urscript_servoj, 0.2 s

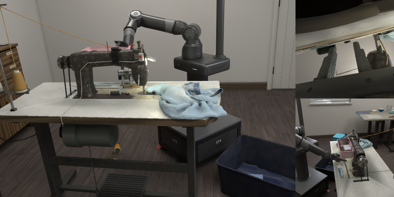R joints 54 71 57 112 57 14 35, 654 91 781, 45 78 -44, -87 50 0, 36. Camera 1396 1532 1321, -48 -79 -37, -83 55 -8
servoj([0.9358, 1.2432, 0.9936, 1.9541, 1.0007, 0.2399, 0.6163])
rq_move(171)

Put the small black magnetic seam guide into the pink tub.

servoj([0.8729, 1.2830, 1.0296, 1.9128, 1.0234, 0.1793, 0.6079])
